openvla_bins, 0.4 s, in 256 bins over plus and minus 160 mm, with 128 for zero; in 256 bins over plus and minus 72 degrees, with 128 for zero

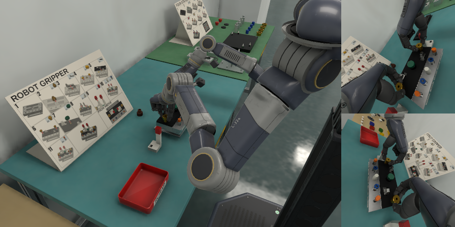R 53 -80 1080, 0 79 62, -90 27 -34, 16, tips 13 32 123, 24 64 125, 6 62 124, -10 41 57, -21 40 52. L -18 9 965, -1 80 61, 50 53 -69, 16, tips 18 -31 124, 24 -61 125, 5 -62 124, -10 -42 56, -22 -42 51. Base. Camera 701, 1 -79 -62

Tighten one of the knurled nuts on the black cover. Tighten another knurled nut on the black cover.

128 129 128 127 184 172 3 128 129 127 128 128 128 128 128 128 128 128 128 128 129 127 127 129 127 127 185 172 3 127 128 128 128 128 128 128 128 128 128 127 127 128 128 128 128 128 128
